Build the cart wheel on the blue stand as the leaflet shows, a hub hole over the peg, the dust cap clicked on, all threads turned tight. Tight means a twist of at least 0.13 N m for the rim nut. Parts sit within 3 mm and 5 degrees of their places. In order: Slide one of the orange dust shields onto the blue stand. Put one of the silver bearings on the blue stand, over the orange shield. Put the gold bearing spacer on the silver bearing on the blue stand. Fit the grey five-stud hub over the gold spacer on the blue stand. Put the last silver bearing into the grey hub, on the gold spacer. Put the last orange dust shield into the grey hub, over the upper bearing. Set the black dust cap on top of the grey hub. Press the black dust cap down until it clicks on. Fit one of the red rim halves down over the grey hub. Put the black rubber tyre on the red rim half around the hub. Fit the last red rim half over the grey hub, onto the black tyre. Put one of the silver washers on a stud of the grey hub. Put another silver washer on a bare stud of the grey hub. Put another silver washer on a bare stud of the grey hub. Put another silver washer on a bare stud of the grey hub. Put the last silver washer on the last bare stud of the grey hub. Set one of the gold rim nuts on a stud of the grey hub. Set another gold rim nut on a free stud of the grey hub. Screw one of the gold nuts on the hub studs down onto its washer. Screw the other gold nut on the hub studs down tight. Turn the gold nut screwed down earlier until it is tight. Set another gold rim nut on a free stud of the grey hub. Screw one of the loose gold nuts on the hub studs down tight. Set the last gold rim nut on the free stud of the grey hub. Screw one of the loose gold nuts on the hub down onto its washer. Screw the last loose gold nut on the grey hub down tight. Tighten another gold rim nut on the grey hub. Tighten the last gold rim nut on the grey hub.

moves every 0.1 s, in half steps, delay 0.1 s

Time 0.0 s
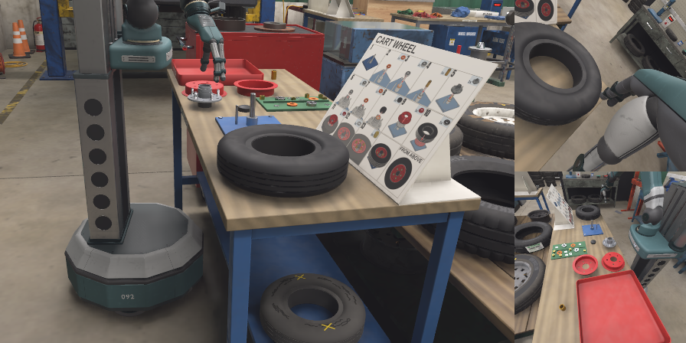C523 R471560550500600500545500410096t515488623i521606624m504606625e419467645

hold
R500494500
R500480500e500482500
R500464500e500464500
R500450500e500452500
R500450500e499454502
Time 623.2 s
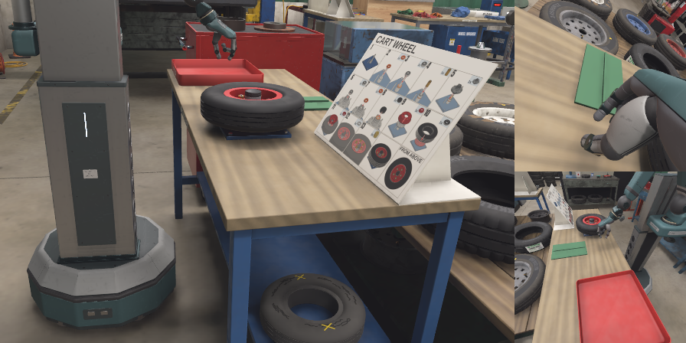C523 R471574692497599517599505484013t515527624i515566625m506544574e394449681

B530498412
R501500498 B530498412
B530497411
B529497412
B528497416
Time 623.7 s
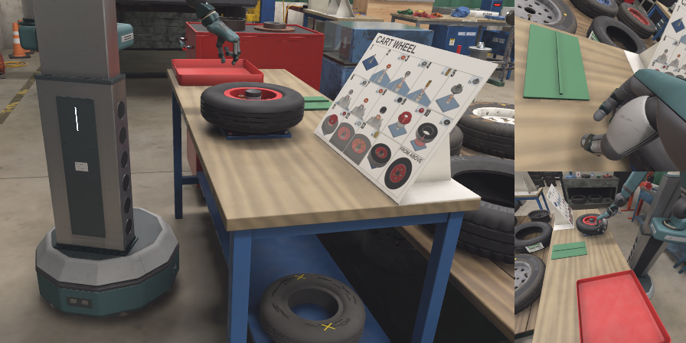C523 R475574670503599516589505455013t515527624i515566625m506544574e398449683

B527498422
B526498427
B524498433
R500500500 B521498440
B518499448
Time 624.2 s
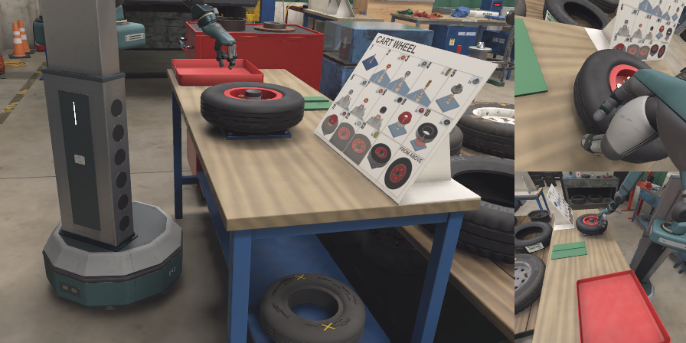C523 R473574652507599515575505434013t515527624i515566625m506544574e402449685

B515499458
R500500500 B512499466
B509499476
R500500500 B505499486
R499500502
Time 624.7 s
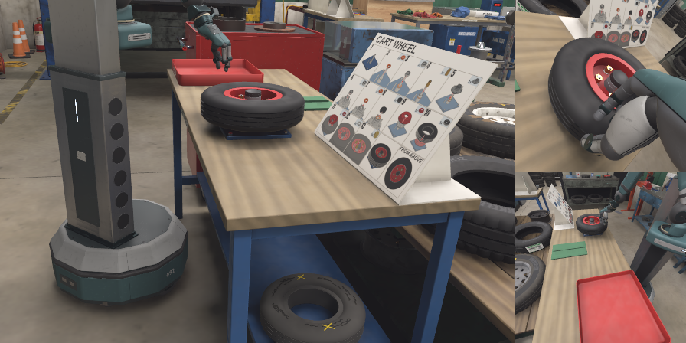C523 R471574645508599515567505426013t515527624i515566625m506544574e404449685

hold
R500498500
hold
hold
hold
R510502475500504500500
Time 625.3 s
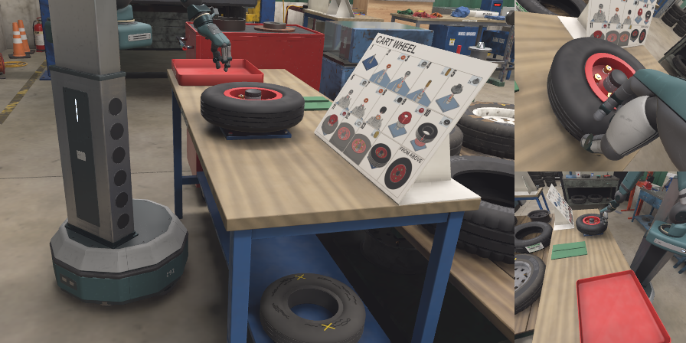C523 R471574645508599515567505426013t515527624i515566625m506544574e404449685

R521504445500508500500
R533504416500510500500
R538500399500512500500
R540500391500512500500
R540502388500512500500
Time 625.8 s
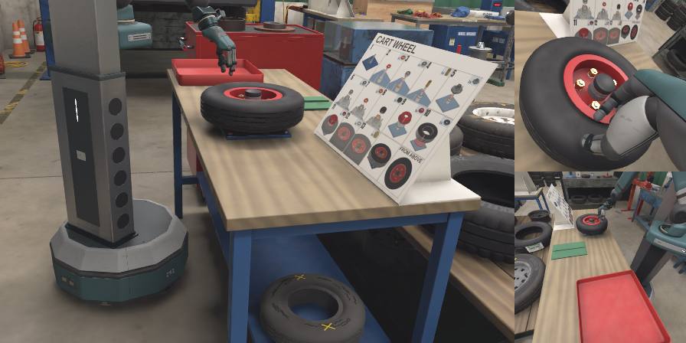C523 R477574630509599514562506422013t515527624i515566625m506544574e408453678

R539510392498510499500
R534518401498510499500
R523526428
R513530456498504499500
R505520481
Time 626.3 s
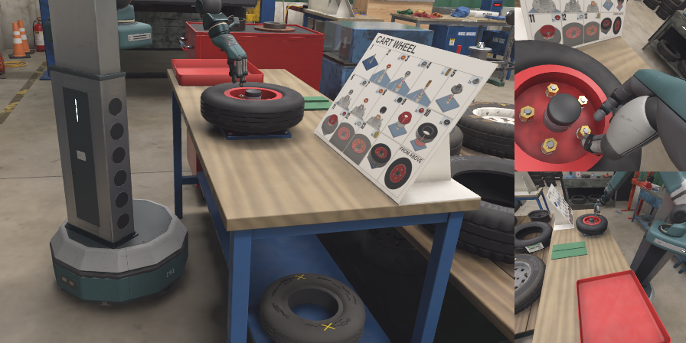C523 R487579605510599514555506417013t515527624i515566625m506544574e416467664

hold
hold
hold
R500516500502502501500
R498534499
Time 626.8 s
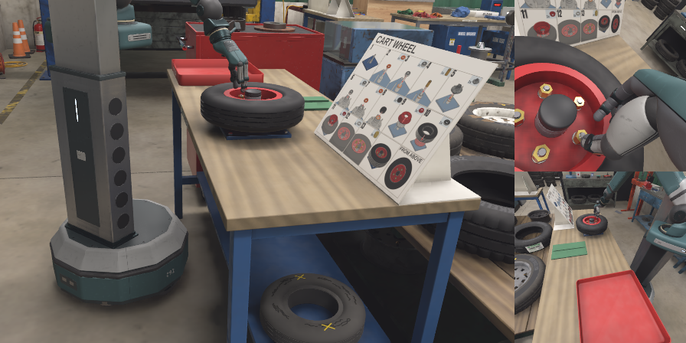C523 R487580603511599513554505416013t515527624i515566625m506544574e417468663

R498542499503504500500
R500536500503504500500
R500528500
R500522500
R500514500
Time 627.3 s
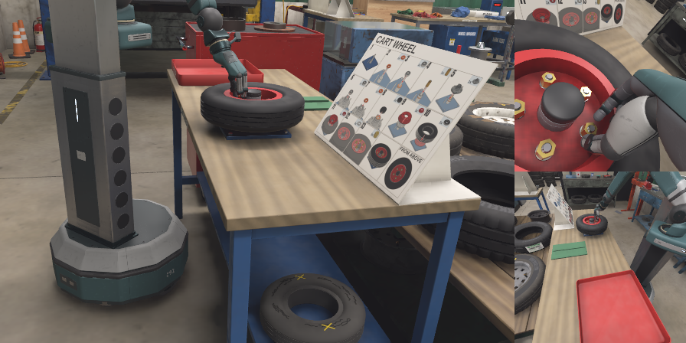C523 R487589603511598515552507415013t515527624i515566625m506544574e420473660

hold
hold
hold
Rt500504500i500497500
hold
Rt500504500
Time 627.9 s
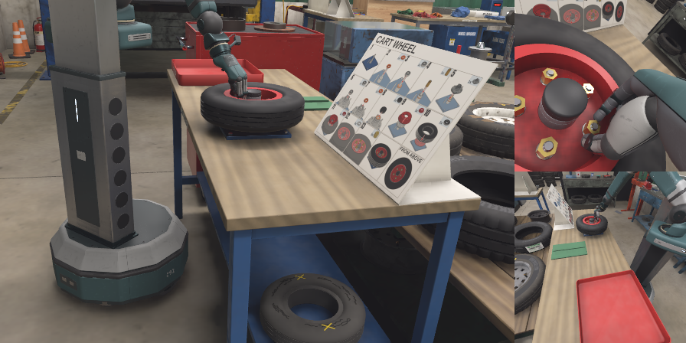C523 R487591603511598515552507415010t515530624i516564625m506544574e420473660

Rt500499500i500497500
Ri500497500
Ri500497500
Ri500496500
Rt500505499i500496499
Rt501510497i501492497m500500497
Rt501507499i501495498
Rt501507499i501495499m500500497
